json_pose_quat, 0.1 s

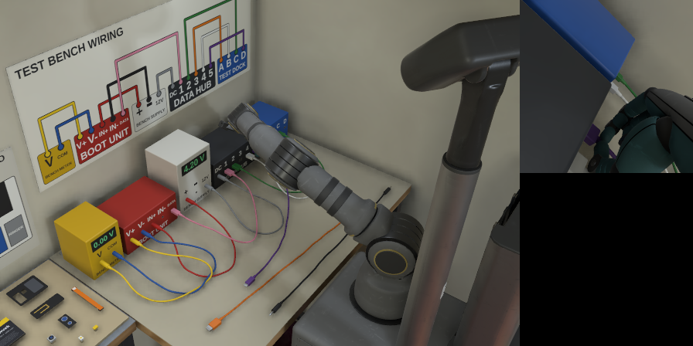R 564 -237 34, 6 -3 -100, -7 -100 3, 0, tips 15 32 91, 16 44 92, 6 37 55. Base. Camera -225 847 995, 47 -64 -61, -80 -60 2
{"arm": {"position": [0.564, -0.237, 0.034], "rotation": [0.014, 0.999, -0.033, 0.029], "gripper": 0.000, "thumb": [0.015, 0.032, 0.091], "index": [0.016, 0.044, 0.092], "middle": [0.006, 0.037, 0.055]}, "base": [0.000, 0.000, 0.000]}

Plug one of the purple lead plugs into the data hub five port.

{"arm": {"position": [0.563, -0.237, 0.034], "rotation": [0.014, 0.999, -0.033, 0.030], "gripper": 0.002, "thumb": [0.015, 0.028, 0.090], "index": [0.015, 0.051, 0.091], "middle": [0.005, 0.037, 0.061]}}
